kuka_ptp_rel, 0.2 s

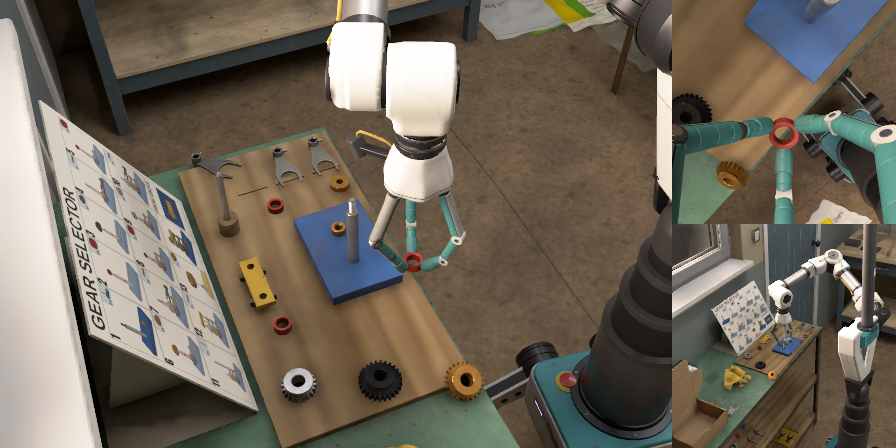R joints 123 22 -113 103 -67 74 54, 450 19 120, 0 0 -100, -95 -32 0, 20, tips 0 -17 198, 15 8 199, -14 8 199. Torso joints 292. Base. Camera 675 654 911, -13 -67 -73, -97 23 -4

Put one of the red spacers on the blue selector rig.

PTP_REL {A1 1.88, A2 4.19, A3 0.98, A4 -2.51, A5 1.48, A6 4.59, A7 -5.74}
GRIP(5.9)
